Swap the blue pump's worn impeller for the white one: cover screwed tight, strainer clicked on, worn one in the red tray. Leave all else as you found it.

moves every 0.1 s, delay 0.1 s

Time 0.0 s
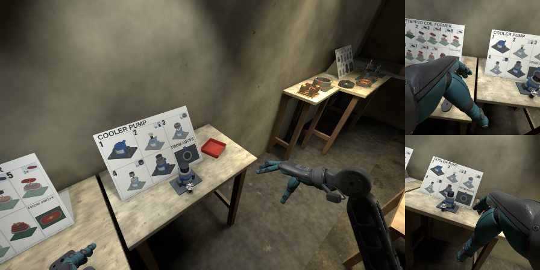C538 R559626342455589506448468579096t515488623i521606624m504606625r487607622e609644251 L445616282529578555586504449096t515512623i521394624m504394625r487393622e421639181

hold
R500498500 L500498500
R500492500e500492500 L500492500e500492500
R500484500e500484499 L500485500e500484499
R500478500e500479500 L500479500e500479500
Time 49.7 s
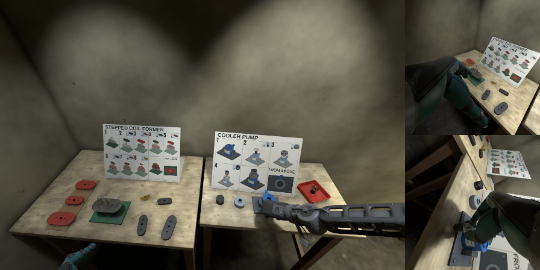C539 R572687350516585551404500530007t515529624i516559625m507544570r490540561e639580284 L447619282529578555586504449096t515512623i521394624m504394625r487393622e423641180

R501469500499495500500t501505499i501496499m500500497r500501498
R501467500499495500500m500500497
R501468502499494500500m500500499r500502500
R503475509499489500500i500495499
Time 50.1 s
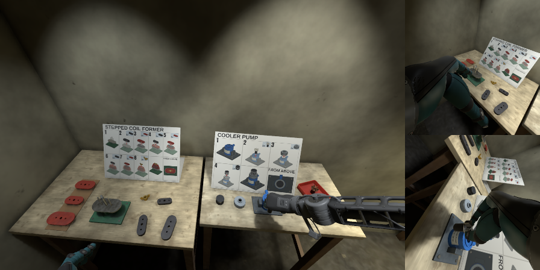C539 R573674350512586550403500523008t515529624i516559626m507544566r490541558e641571279 L447619282529578555586504449096t515512623i521394624m504394625r487393622e423641180

R504483516499485500500
R506489521498482500500
R507496523498480500500t500506499i501494498
R507501523498483500500
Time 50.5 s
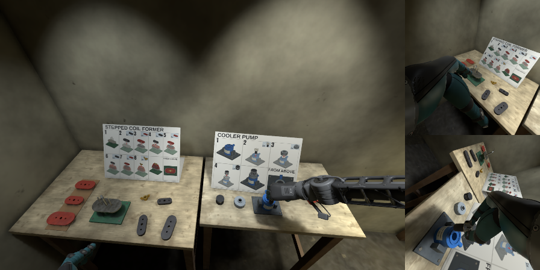C539 R575668357500587549400501499008t515529624i516560626m507544566r490542559e637561283 L447619282529578555586504449096t515512623i521394624m504394625r487393622e423641180

R506503519499489500500t501508498i501493498
R504503512500494500500t501509498i501492498m500500498r500500499
R502502505t501508498i501493498r500500498
Rt501505499i501495499m500500499r500500499
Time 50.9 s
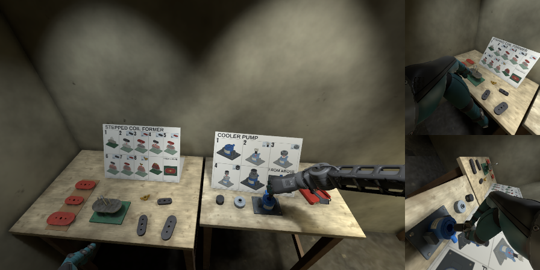C539 R577669364492587548401500484007t515529624i516559626m507544565r490542558e634564289 L447619282529578555586504449096t515512623i521394624m504394625r487393622e423641180

Rm500500501r500500501
hold
R500503499502500500500t500505499m500500502
R500508496506500501500
R499511495507500501500
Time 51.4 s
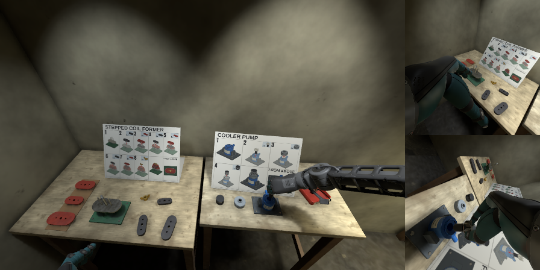C539 R577670364493587549401500484008t515529624i516559626m507544566r490542559e635565289 L447619282529578555586504449096t515512623i521394624m504394625r487393622e423641180

R500509498
R500506500
R500505501
R500506500
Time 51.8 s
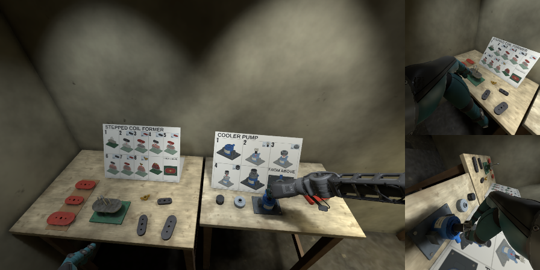C539 R576673363492584554401500484008t515529624i516559626m507544567r490542559e636567288 L447619282529578555586504449096t515512623i521394624m504394625r487393622e423641180

R501507500
R501506500
hold
hold
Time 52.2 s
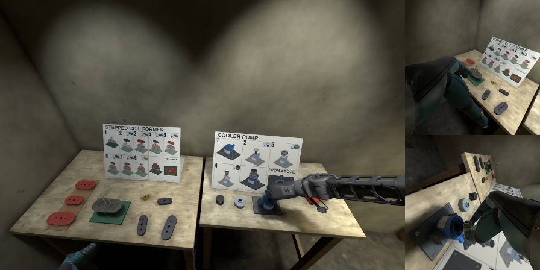C539 R576676363492584554401500484008t515529624i516559626m507544567r490542559e635569289 L447619282529578555586504449096t515512623i521394624m504394625r487393622e423641180

R500500500
hold
R500502500
R501507500
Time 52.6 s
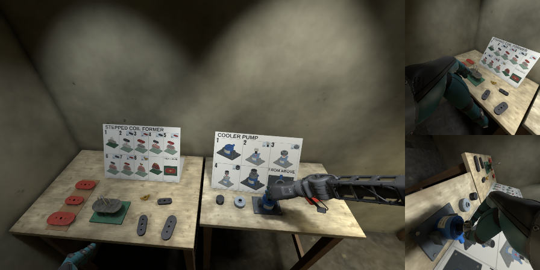C539 R576676363492584554401500484008t515529624i516559626m507544567r490542559e635569289 L447619282529578555586504449096t515512623i521394624m504394625r487393622e423641180

R501510500
R500510500
R500508500
R501506500
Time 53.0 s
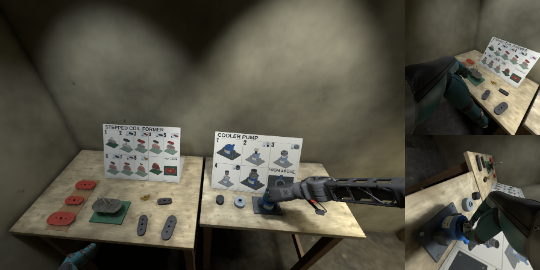C539 R576680363492584554401500484008t515529624i516559626m507544567r490542559e635572290 L447619282529578555586504449096t515512623i521394624m504394625r487393622e423641180

R500504500
Rt501506498i501494498r500499501
Rt501507498i501493498m500500499
Rt501509498i501492498r500500499
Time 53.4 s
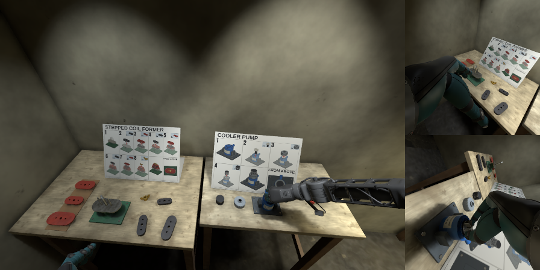C539 R576681363491584554401500484008t515529624i516559626m507544567r490542559e634573291 L447619282529578555586504449096t515512623i521394624m504394625r487393622e423641180

Rt501510498i501492497m500500498r500501498
Rt501505499i501496499m500500499r500500499
R501501500t500499500i501500500m500500501r500499501
Rt500497500i500502500
Rt500495500i499504500r500500501
R500498500t500489500i499514500m500500502r500500502
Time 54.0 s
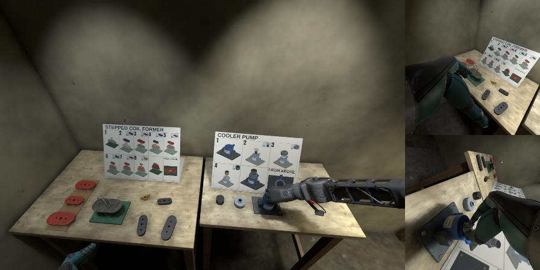C539 R576681363491584554401500484009t515528624i516560626m507544566r490541559e634573290 L447619282529578555586504449096t515512623i521394624m504394625r487393622e423641180

R500493500t500481500i499526499m500498504r500499504
R500487500t500488500i500523499m499499505r500499505
R500482499i500509500m499500505r500499504
R499481500i500499500r500500503
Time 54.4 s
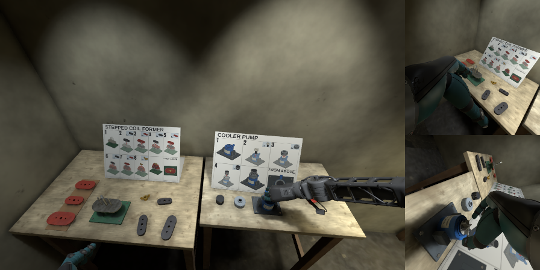C539 R577678363492584554401501484036t515512624i515584625m507543570r490540563e635571290 L447619282529578555586504449096t515512623i521394624m504394625r487393622e423641180

R500486500m500500502
R500491500i500498500
hold
hold
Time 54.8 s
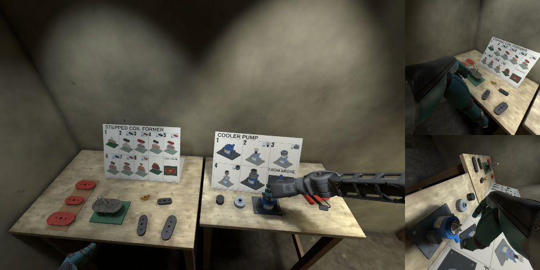C539 R576672363492584554401501484037t515511624i515583625m506543574r490540566e636566288 L447619282529578555586504449096t515512623i521394624m504394625r487393622e423641180

hold
Rt500499500i500501500m500500501
Rt500495501i502507501m499501512
Rt500486501i505512501m499510532
Rt500481499i506519499m499538546
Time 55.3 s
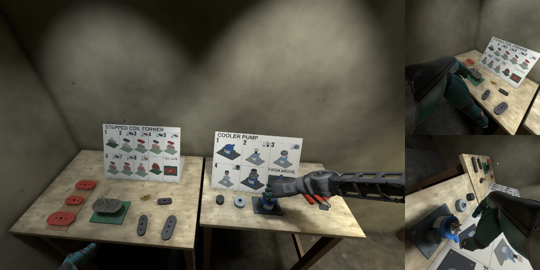C539 R576672363492584554401500484039t515509625i515585626m506543578r490540566e636566288 L447619282529578555586504449096t515512623i521394624m504394625r487393622e423641180

Rt500483498i506513499m501559536
Ri504509499m501543516
Ri502504499m501525501
Rm501510499
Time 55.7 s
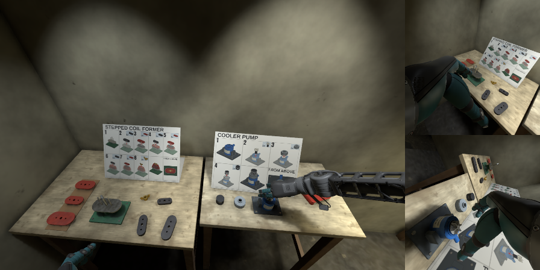C539 R576672363492584554401500484096t515489623i523604625m506596626r490540566e636566288 L447619282529578555586504449096t515512623i521394624m504394625r487393622e423641180

Rm500507500
Rm500503500
hold
R495500501498499500500t500510502i500488501m500488500
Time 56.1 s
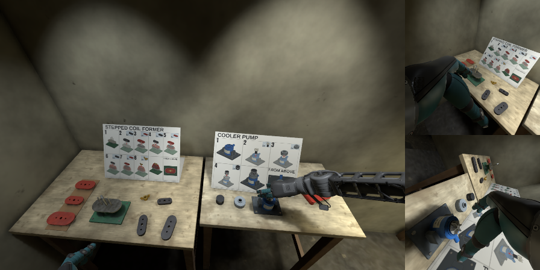C539 R576672363492584554401500484096t515488623i523605624m506606625r490540566e636566288 L447619282529578555586504449096t515512623i521394624m504394625r487393622e423641180

R486500503494497499500
R475501506489495497500t500508501i500495500m500490500
R467503507484494496500t500504500i500499500
R463504507482494496500t500503500m500499500
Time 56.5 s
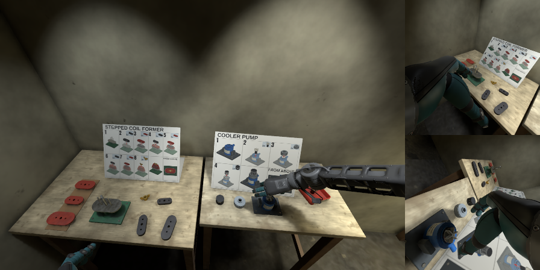C539 R569673364491590543402501478081t515498625i523595626m506594625r490540566e633568292 L447619282529578555586504449096t515512623i521394624m504394625r487393622e422641180

R460505508480493495500i500498500m500498500
R458507510478493493500m500500499e470572521
R461514511479494493500t500503500m500498500e456564524
R464521510483494495500t500500499m500501500
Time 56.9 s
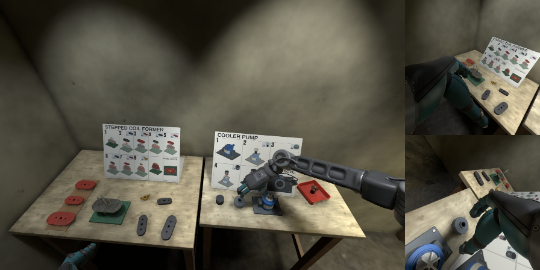C539 R552676366496599514405501468077t515500625i523593626m506593625r490540566e624591300 L447619282529578555586504449096t515512623i521394624m504394625r487393622e423641180

R478525504489496497500
R493522500t500499500
R501514499500500499500
hold
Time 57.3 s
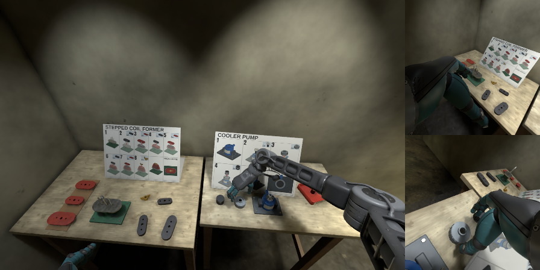C539 R544686367500600499407500464078t515500624i523593626m506593625r490540566e608607307 L447619282529578555586504449096t515512623i521394624m504394625r487393622e423641180

hold
hold
R501505500t500503500i500498500m500496500
R501509500t500504500i500496500m500495500
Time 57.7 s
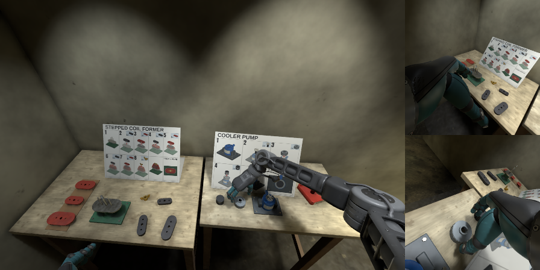C539 R544686367500600500407500464077t515501625i523593626m506593625r490540566e608607307 L447619282529578555586504449096t515512623i521394624m504394625r487393622e423641180

R500511499t500504500m500495500
R501511500t500504500i500496500m500495500
R501511500t500504500i500496500m500495500
R500510500t500504500i500496500m500495500
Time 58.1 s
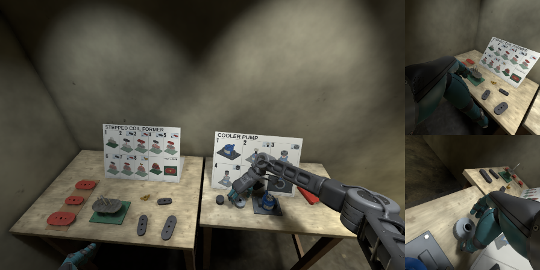C539 R545691367500600500407500464066t515506625i523588626m506586625r490540566e606609307 L447619282529578555586504449096t515512623i521394624m504394625r487393622e423641180

R500508500t500504500i501496500m500495500
R500507500t500504500i501496500m500495500
R500507500t500504500i500496500m500495500
R500506500t500504500i500495500m500495500
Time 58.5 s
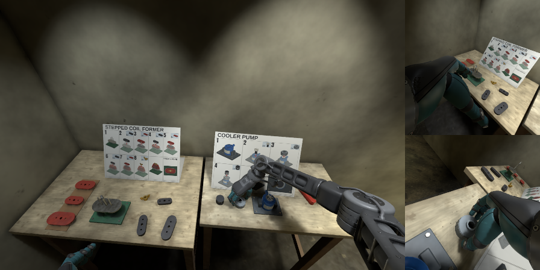C539 R545695367500600500407500464056t515511625i524583626m506580625r490540566e605611307 L447619282529578555586504449096t515512623i521394624m504394625r487393622e423641180

Rt500504500i500495500m500495500
Rt500504500i500495500m500495500
Rt500499500i500495500m500501500
Rt500506499i500497499m500497499
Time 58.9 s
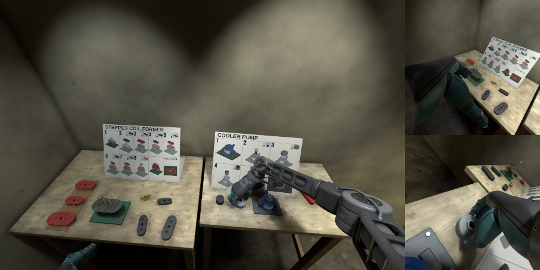C539 R545696367500600500407500464049t515513625i524578626m506575626r490540566e604612307 L447619282529578555586504449096t515512623i521394624m504394625r487393622e423641180

Rt501521497i499492499m500491498r500500498
Rt502534492i498486497m500485495r500500497
R500499500500499500500t503536490i498483496m500483494r500500497
R500493500500492500500t503536490i498480496m499481494r500500497
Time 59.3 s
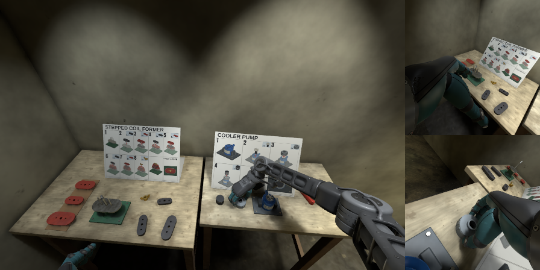C539 R545696367500600500407500464045t515516624i524577625m506575625r490540563e604612307 L447619282529578555586504449096t515512623i521394624m504394625r487393622e423641180

R500485500500483500500r500500497
R500476500500471500500r500500497
R500469500500462499500m500482494r500501497
R500466500500457499500
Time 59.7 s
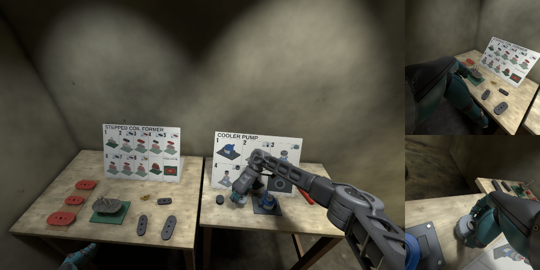C539 R545688367500600501424500435045t515515624i524576625m505574625r490540560e600611310 L447619282529578555586504449096t515512623i521394624m504394625r487393622e423641180

R501467499499454499500r500501498
R505472499499452499500
R508477499499451499500r500501498
R511484498500450499500
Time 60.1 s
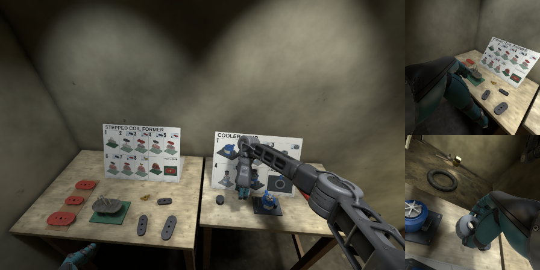C539 R547675367499600501483500401045t515515624i524576625m505574625r490542557e588606316 L447619282529578555586504449096t515512623i521394624m504394625r487393622e423641180

R513490498500450499500e498485506
R515496498500451499500e506481505
R517499499500451499500
R518501498500451499500
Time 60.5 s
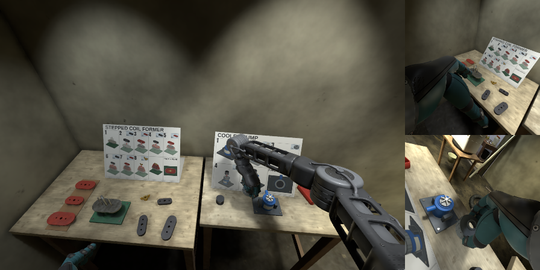C539 R552671367500600501555501417045t515515624i524576625m505574625r490542556e587600319 L447619282529578555586504449096t515512623i521394624m504394625r487393622e423641180

R518501497499452499500
R518500498499452499500
R517500499500451500500
R517500499500451500500
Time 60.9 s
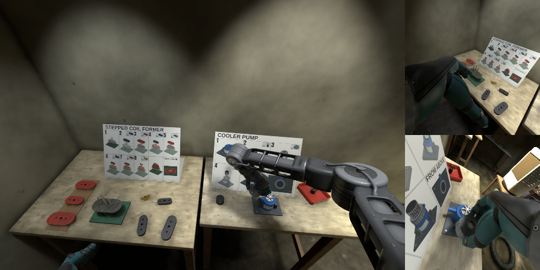C539 R560671366500600500597500476045t515515624i524576625m505574625r490542556e598595316 L447619282529578555586504449096t515512623i521394624m504394625r487393622e423641180

R518500498500452500500
R518500498500452500500
R518500498500451500500
R518500498500451500500
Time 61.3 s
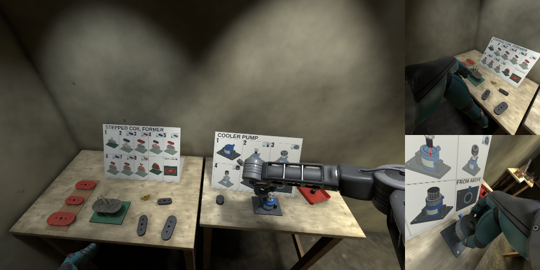C539 R568671365500600500588500548045t515515624i524576625m505574625r490542556e615588309 L447619282529578555586504449096t515512623i521394624m504394625r487393622e423641180

R517500498500452500500
R517500499500454500500
R515500499500457500500
R510502500500467501500
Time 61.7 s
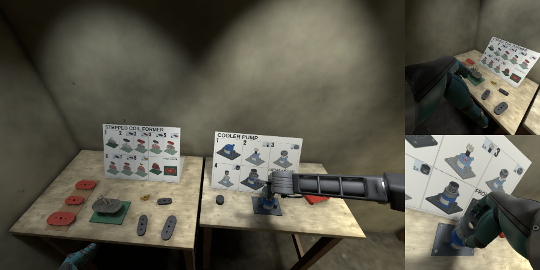C539 R575671364501600500534500594045t515515624i524576625m505574625r490542556e631579295 L447619282529578555586504449096t515512623i521394624m504394625r487393622e423641180

R505505501500479501500
R501504501500489501500
hold
hold
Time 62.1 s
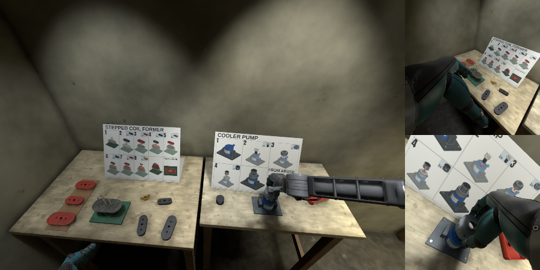C539 R577673364500600500506500600045t515515624i524576625m505574625r490542556e635575290 L447619282529578555586504449096t515512623i521394624m504394625r487393622e423641180

hold
R502504500
R503508499
R502510499
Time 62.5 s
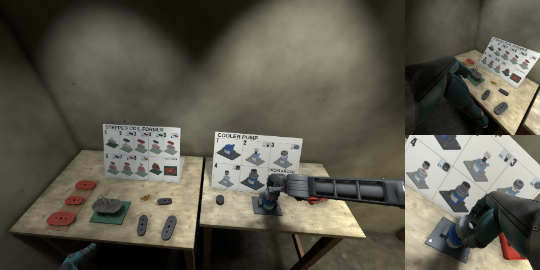C539 R578674364500600500506500600045t515515624i524576625m505574625r490542556e635575290 L447619282529578555586504449096t515512623i521394624m504394625r487393622e423641180

R501510500
R501510500
R500509500
R500507500
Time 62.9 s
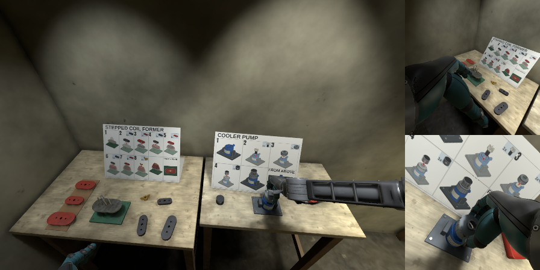C539 R578678364500600500506500600045t515515624i524576625m505574625r490542556e634576291 L447619282529578555586504449096t515512623i521394624m504394625r487393622e423641180

R500505500500502500500
R500503501501511500500
R500502500500522500500
R500502499500536500500
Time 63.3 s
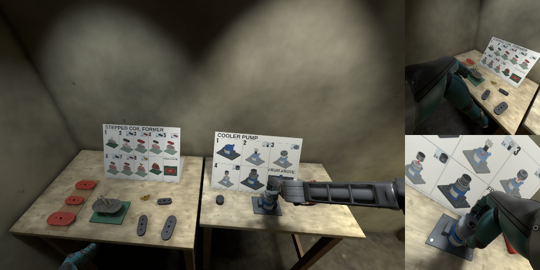C539 R578680364500600500517500598045t515514624i524575625m505573625r490542556e633577293 L447619282529578555586504449096t515512623i521394624m504394625r487393622e423641180

R499503499500546500500
R499502499500550500500
R498502499500551500500
R498502500500551499500e469518525
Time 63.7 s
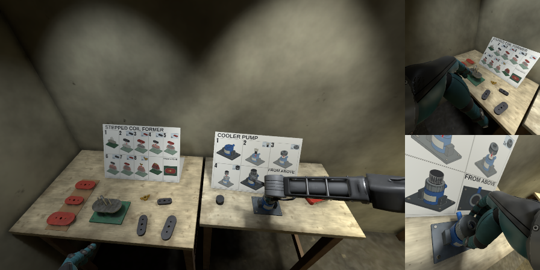C539 R578680363499600500575500566045t513514624i524575625m505573625r490542556e626584300 L447619282529578555586504449096t515512623i521394624m504394625r487393622e423641180

R497502500499551499500
R497502500500551500500t507538489i498483496m500484495r500501500
R497502501500551500500
R496502502500551500500
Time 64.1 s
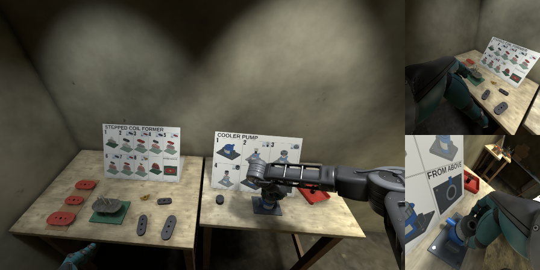C539 R577680363500600501600500496045t512515624i524575625m505574625r490543556e614590309 L447619282529578555586504449096t515512623i521394624m504394625r487393622e423641180

R496502502500551501500
R497502503500551501500
R497502503500550501500t508536490i498480496m501481494
R498501504501550500500
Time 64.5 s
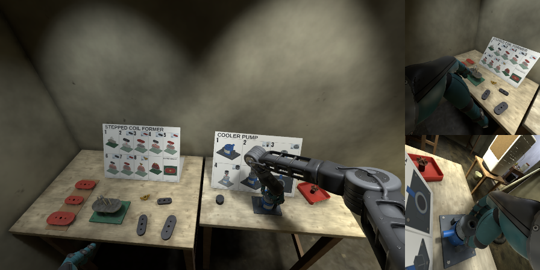C539 R576680363500600500569499428045t513516624i524577625m505575625r490543556e604595314 L447619282529578555586504449096t515512623i521394624m504394625r487393622e422641180

R498501505501551500500
R499501505501551501500
R500501505501551501500
R501501505501551501500
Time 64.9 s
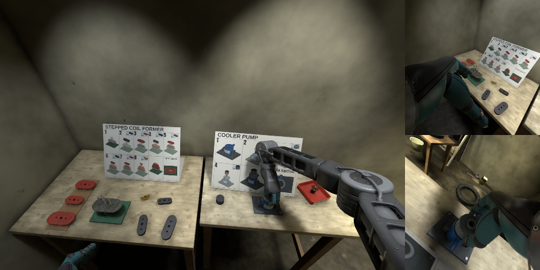C539 R576680364500600499501499400045t516517624i525578626m507575625r490543556e602598314 L447619282529578555586504449096t515512623i521394624m504394625r487393622e423641180

R502501505501551501500
R503501505501551500500
R503501504501551500500
R503501504502551500500
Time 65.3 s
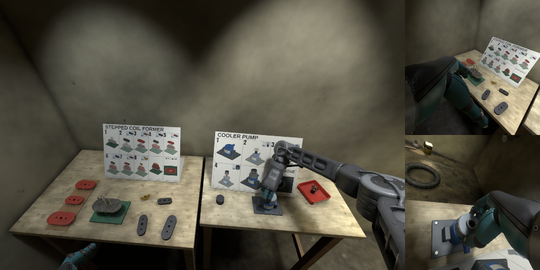C539 R576680365501600499431500427045t518517624i525578626m507575625r490543556e611597309 L447619282529578555586504449096t515512623i521394624m504394625r487393622e423641180

R503500503501551500500t501535490i496478495
R503500503501551501500
R503500503501549501500
R503500502501542500500t499535490i498479495m499483495
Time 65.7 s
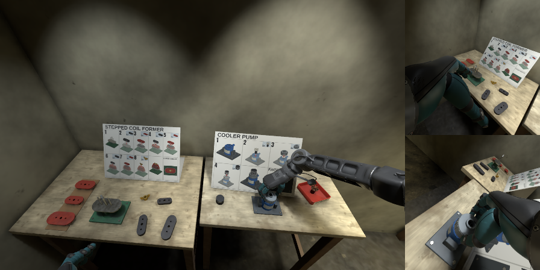C539 R577680365500600499400500494045t520516624i524577626m507574625r490543556e625586300 L447619282529578555586504449096t515512623i521394624m504394625r487393622e423641180

R502500502501532500500
R501500502501517500500
R501500502501506500500t498536489
hold
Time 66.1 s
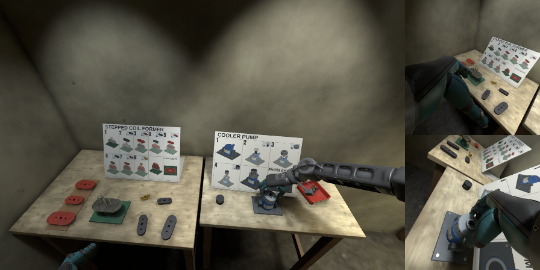C539 R577680365500600500405500532044t519515624i524577625m506573625r490543556e631577296 L447619282529578555586504449096t515512623i521394624m504394625r487393622e423641180

hold
R501499502t498528493i498485497m500488496
R501498502t499510499i499495499m500496499
R501497502t500499500i500501500m500501500
R501498501t500497500i500503500m500503500
Rt500496500i500505500m500504500
